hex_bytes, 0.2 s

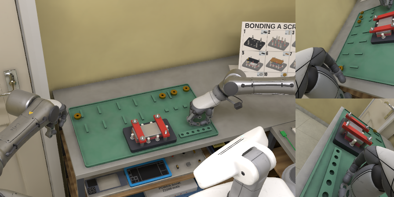R 256 1190 1102, -3 100 0, -99 -3 -16, 3, tips 17 37 122, 18 65 124, 7 47 74, -11 44 65. L -247 1051 929, 1 100 0, -43 0 -90, 11, tips 17 -32 122, 18 -70 124, 7 -47 80, -11 -44 71. Base. Camera 2049, 3 69 72, 100 -5 0

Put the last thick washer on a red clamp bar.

7FF7FE74E800800800FFF8008008008008008008008008008008008007FD7FD802800800800E46800800800800800800800800800800800800800800800
